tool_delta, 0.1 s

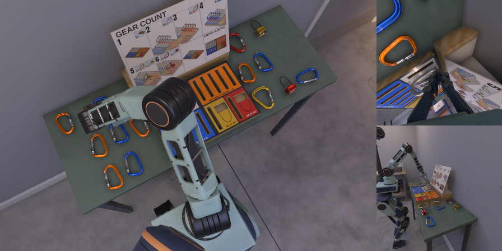R -173 1037 453, 43 71 55, -41 -39 83, 8. Base. Camera 1143, 0 95 32, 100 0 0

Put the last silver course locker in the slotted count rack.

R502499509500497499492 B500500500
